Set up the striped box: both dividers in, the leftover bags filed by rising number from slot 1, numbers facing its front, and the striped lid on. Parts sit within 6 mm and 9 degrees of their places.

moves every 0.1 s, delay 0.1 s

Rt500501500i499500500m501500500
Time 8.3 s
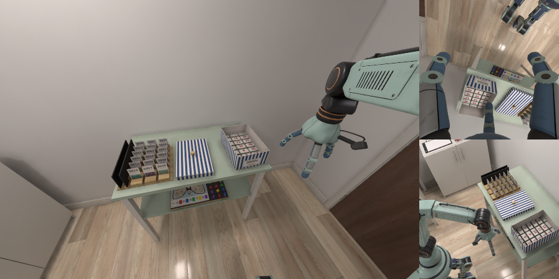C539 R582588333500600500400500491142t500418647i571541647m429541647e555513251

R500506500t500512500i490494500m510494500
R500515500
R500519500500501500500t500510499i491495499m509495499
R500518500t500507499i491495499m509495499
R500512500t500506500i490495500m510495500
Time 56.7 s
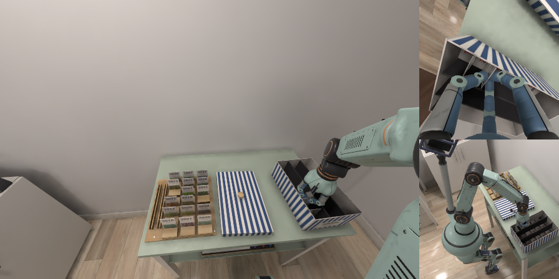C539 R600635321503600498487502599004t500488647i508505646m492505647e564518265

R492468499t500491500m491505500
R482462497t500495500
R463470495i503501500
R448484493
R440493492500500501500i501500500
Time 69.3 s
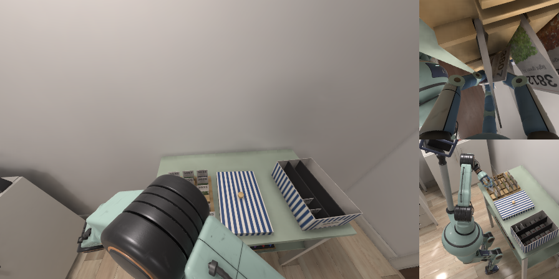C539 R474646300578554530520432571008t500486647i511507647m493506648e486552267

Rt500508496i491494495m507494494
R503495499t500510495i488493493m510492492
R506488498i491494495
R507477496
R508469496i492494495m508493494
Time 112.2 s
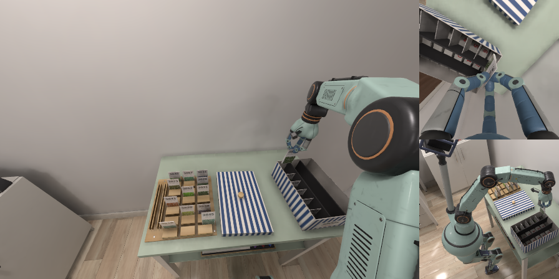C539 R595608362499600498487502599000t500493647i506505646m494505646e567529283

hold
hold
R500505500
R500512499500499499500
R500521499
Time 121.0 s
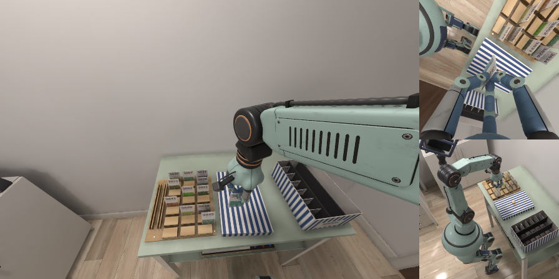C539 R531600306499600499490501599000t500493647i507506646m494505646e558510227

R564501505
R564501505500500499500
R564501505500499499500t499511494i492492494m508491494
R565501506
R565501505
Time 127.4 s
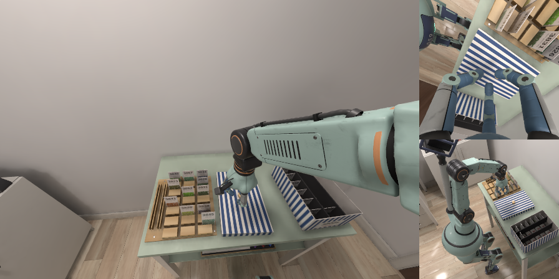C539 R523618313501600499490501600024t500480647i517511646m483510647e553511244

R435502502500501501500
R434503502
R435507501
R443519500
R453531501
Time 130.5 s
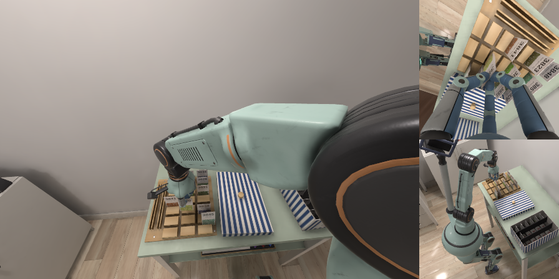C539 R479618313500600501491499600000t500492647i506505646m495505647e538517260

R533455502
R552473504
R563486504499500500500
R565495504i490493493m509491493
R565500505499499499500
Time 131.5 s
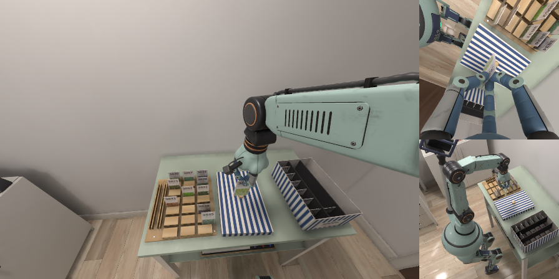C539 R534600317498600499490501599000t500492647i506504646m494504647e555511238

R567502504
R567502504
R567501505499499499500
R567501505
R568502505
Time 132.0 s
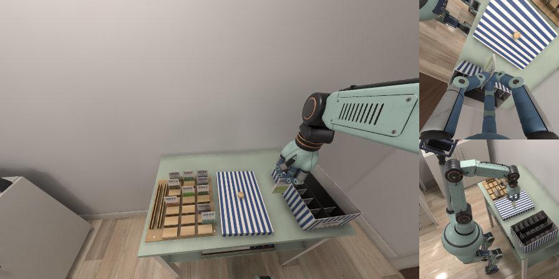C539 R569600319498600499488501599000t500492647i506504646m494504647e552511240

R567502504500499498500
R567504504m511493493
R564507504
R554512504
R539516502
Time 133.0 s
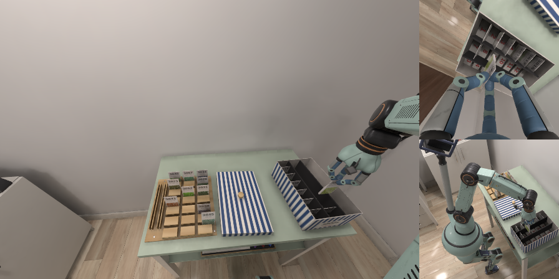C539 R616608323500600498487502599000t500492647i506504646m495504647e565516260

hold
hold
R499506500499499499500
R499513500498499498500
R499521500
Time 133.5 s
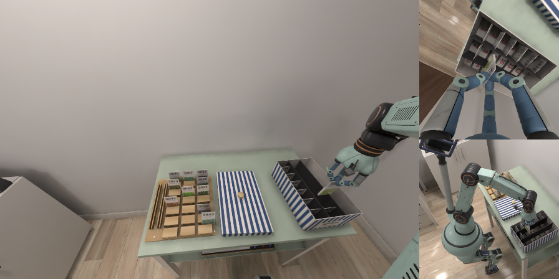C539 R616611323501600497486503599000t500492647i506504646m495504647e565517261

R500527500
R501532500
R500535500
R500535500
R500533500
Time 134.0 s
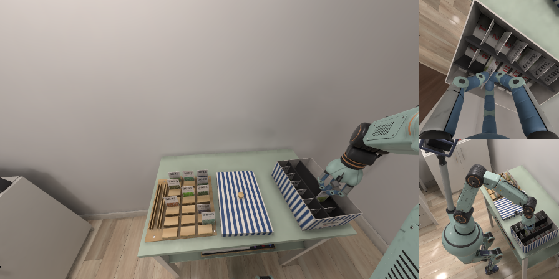C539 R616626323502600496486504599000t500492647i506504646m495504647e568519266

R500526500
R500518500
R500511499
R500506500
R500504500
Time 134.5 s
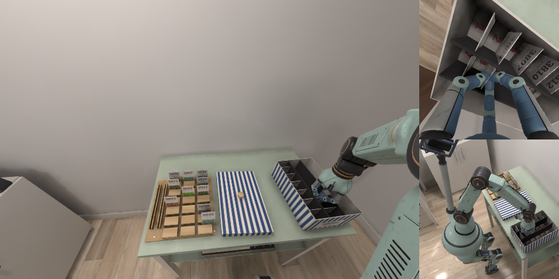C539 R616638323502600496486504599000t500492647i506504646m495504647e572522271

hold
hold
R500502500
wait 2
R500501500t500505497i495497497m506496496
R500500500t500501500i499500500m501500500
R500498500t500498500i502501500m498501500
R500494500t500496500i504502500m496502500
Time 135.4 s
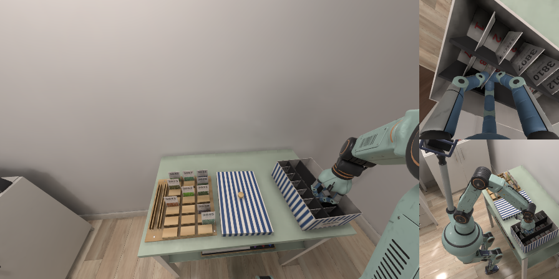C539 R616638323502600496486504599000t500491647i506505646m494505647e572522271

R500486500t500490499i509504500m491504500
R498477500t500489499i509504500m490505500
R491466501t500493499
R480460503t500498500m496502500
R461469505
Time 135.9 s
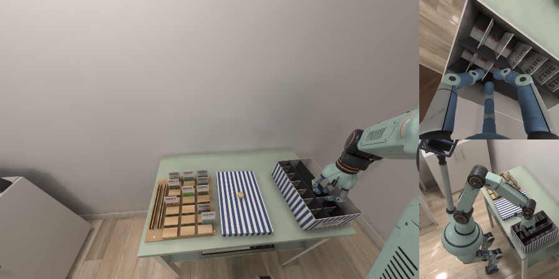C539 R614628323502600497486504599022t500479647i516509646m485510647e568519267

R445484508
R437493509
R435498509500500501500
R434500509501501501500
R434501509
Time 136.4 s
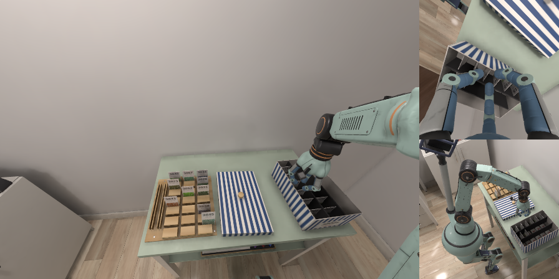C539 R583618327502600497486504599024t500480647i517510646m483510647e556514256

R434501509501501502500
R435501510
R434501510
R434501509500501501500
R434501509501501501500
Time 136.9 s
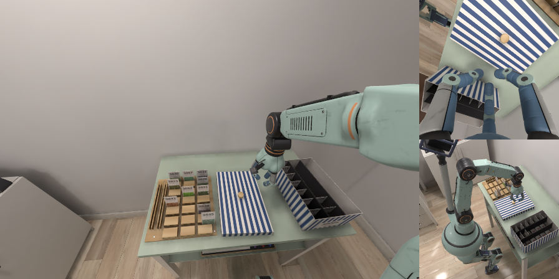C539 R547618332502600498488502599024t500480647i517510646m483510647e551515258

R434501509501501502500
R434501509
R434501509500501502500
R433502510
R434502509501501501500
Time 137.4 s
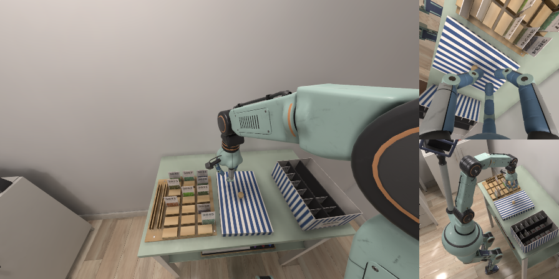C539 R516618336501600499490502599024t500480647i517510646m483510647e545518265

R434501509501501501500
R434501509
R434503510
R436506509501501501500
R442517508
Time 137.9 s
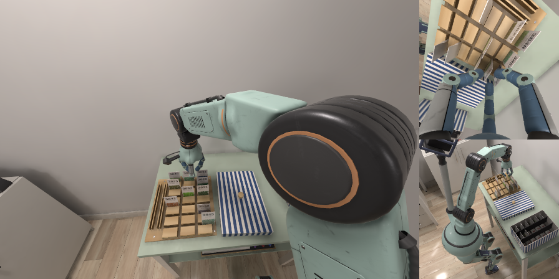C539 R477619341501600499491501600024t500480647i517510646m483510647e526530278

R449528507
R468536505
R487536502
R498527500
R500516500
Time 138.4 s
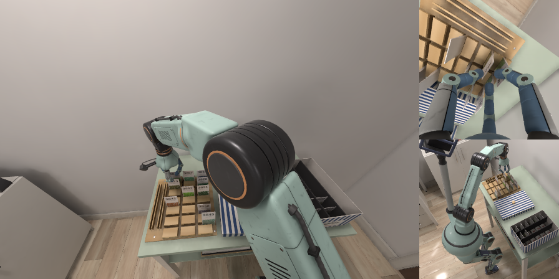C539 R459634343501600500492500600024t500480647i517510646m483510647e514541285

R500508500
R500504500
hold
hold
hold
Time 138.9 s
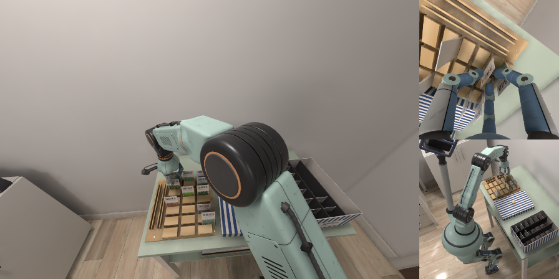C539 R459637343500600500492500600024t500480647i517510646m483510647e514541285

Rt500506500i496498500m504497500
hold
R500501499t500506500m505497500
Rt500506500i496498500m505497500
R500500499t500506500m505497500
Rt500506500i496498501m505497500
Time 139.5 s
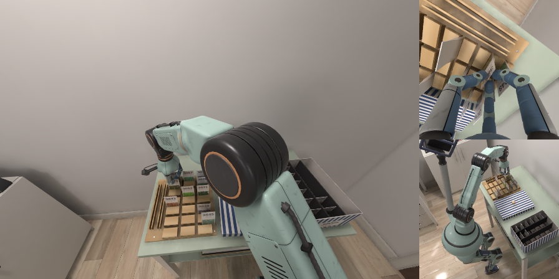C539 R459637343500600500492500600008t500489647i512507646m489506647e514541285

Rt500506499i496498500m505497499
Rt500501499i496497500m501499499
Ri495496499
R500499500i495496499
R500490500t500503499i498498499m503498499
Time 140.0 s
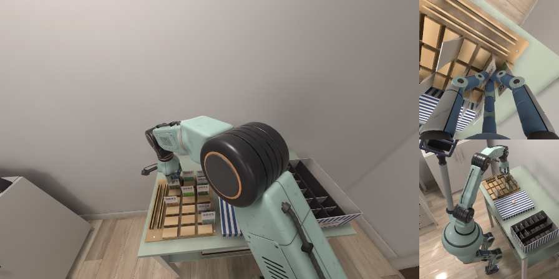C539 R459637343500600500492500600003t500490647i507505647m491506647e514541285

R500478500t500507497i496497497m507495497
R500464500t500510495i492495494m511493494
R500452500t500511494i490494493m510493493
R503444500t500510495m509493494
R509442499i491493494
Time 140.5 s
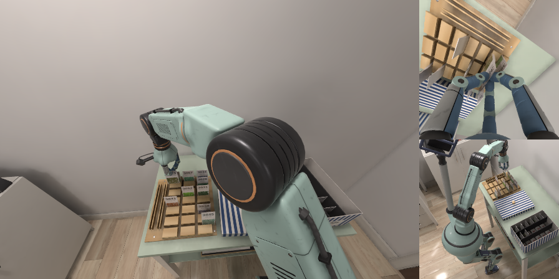C539 R459619343500600500492500600000t500492646i506505646m494505646e517537282

R527454498
R546469497
R558483497
R562493496499499500500
R562499496
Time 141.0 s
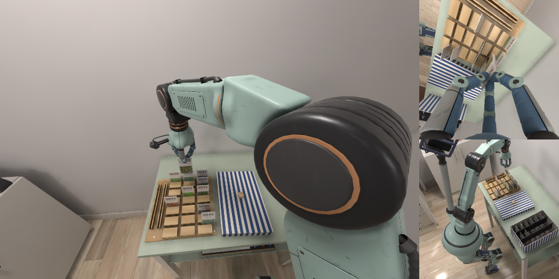C539 R480601342500600500491500600000t500492646i506504646m494505646e530526274

R563500496
R563500496
R563500496499499499500i492493494m508492494
R562500496
R563500496
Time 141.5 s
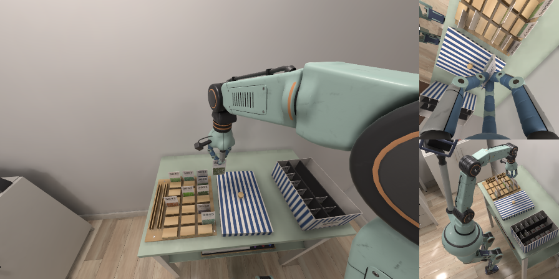C539 R518601339499600499490501599000t500492647i506504646m494504646e547516261

R563499496500499499500
R563499496
R562500496
R562501496
R564500496499499499500
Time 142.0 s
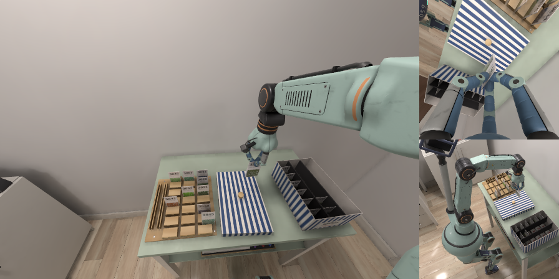C539 R548601337499600499489501599000t500492647i506504646m494504646e552514255

R563500497i492493495m507492495
R563500497
R564500497500499498500
R564500496
R563501496
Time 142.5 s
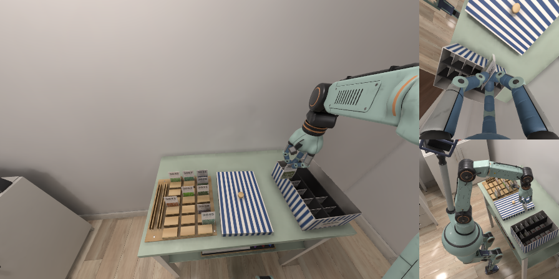C539 R586601335499600498487502599000t500492647i506504646m494504646e557515257

R562503497499500499500
R558507498
R547513498
R532516498
R517514499
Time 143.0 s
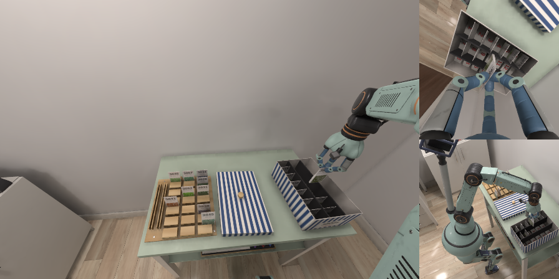C539 R613606333499600497487502599000t500492647i506504646m494504646e566519266

R507510501
R501507501
R500503500
R500501500t500510495i493493495m507491495
hold
hold
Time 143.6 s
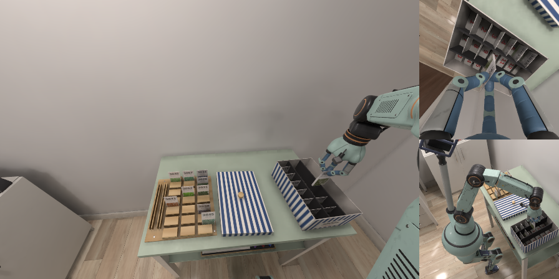C539 R615609333500600498487502599000t500492647i506504646m494504646e568519267

hold
R499505500
R499512500501500499500
R499521500
R500526500
R500531500
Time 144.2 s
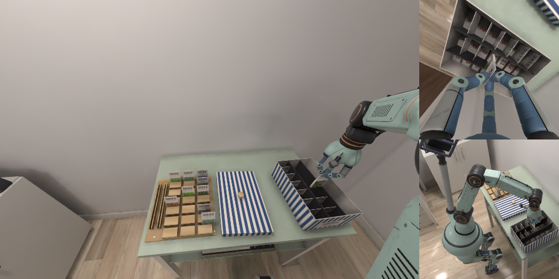C539 R614615333501600498487502599000t500492647i506504646m494504646e568520269

R500535500
R500534500t500511494i494493495
R500532499
R500525499
R500517500
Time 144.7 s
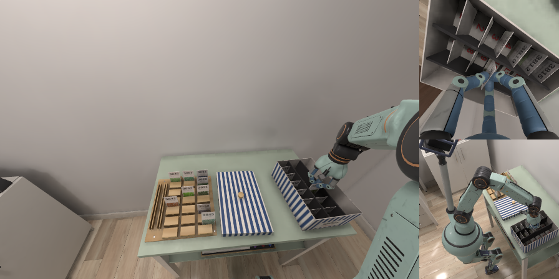C539 R614633333501600498487502599000t500492647i506504646m494504646e572524274

R500510500
R500507500
R500504500
R500502500
hold
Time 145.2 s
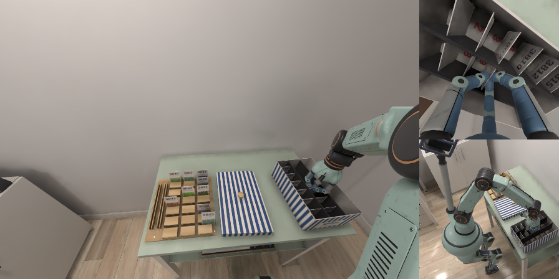C539 R614637333501600498487502599000t500492647i506504646m494504646e573525276

hold
R500499500t500508496i496494497m505494496
R500498500t500503499i499498499m502498499
R500496500t500499500i501501500m499500500
R500493500t500497500i503502500m497501500
R500487500t500495500i504502500m495502500
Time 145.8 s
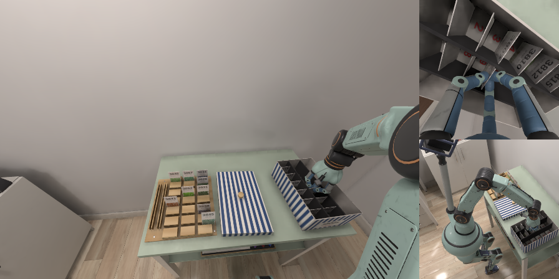C539 R614636333501600498487502599003t500490647i508505647m493505647e572525275

R499479500t500489499i510505500m489506500
R493467501t500491499m491505500
R483460502t500495499i506503500
R464469504t500499500
R447482506
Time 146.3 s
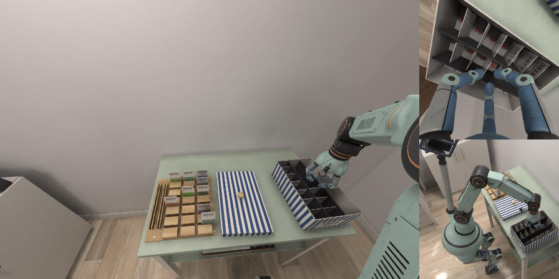C539 R609621334501600499487501599024t500480646i517510646m483510646e565520268

R439493508500501501500
R437498508
R437500507
R437500507500501501500
R436501508
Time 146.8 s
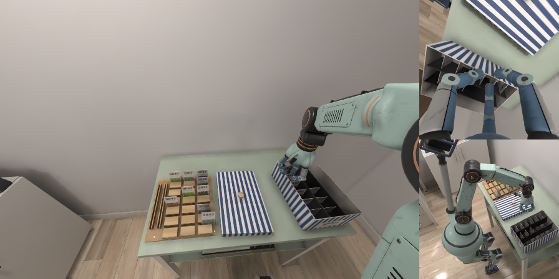C539 R576618337501600499488502599024t500480646i517510646m483510646e556517262

R436501508501501501500
R437501508
R437500507
R437501507500501502500
R437501508
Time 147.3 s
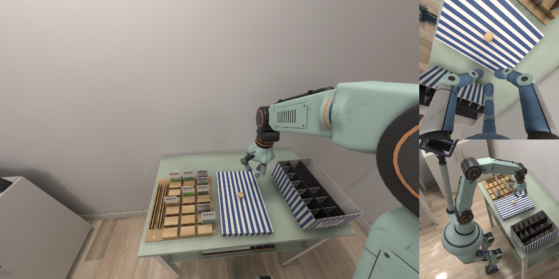C539 R542618341501600499490501599024t500480646i517510646m483510646e550517264

R436501508500501501500
R436501508
R437503508501501501500
R438507507
R445520506
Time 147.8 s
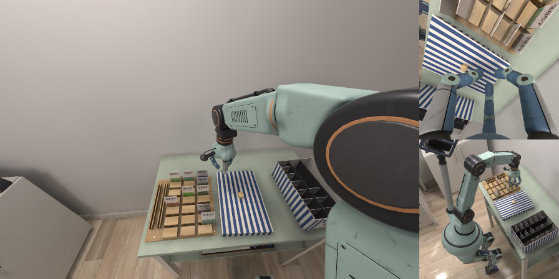C539 R511618344501600500491500600024t500480646i517510646m483510646e542521271

R456533505
R474537504
R491534502
R500524500
R501514500
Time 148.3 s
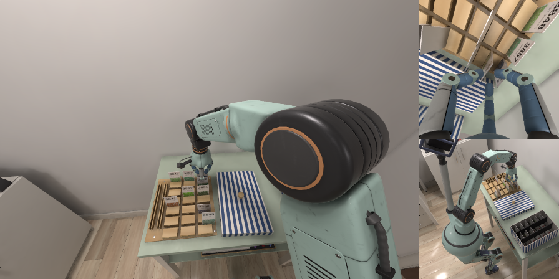C539 R492634346501600500492500600024t500480646i517510646m483510646e532530282

R500507500
R500504500
hold
hold
hold
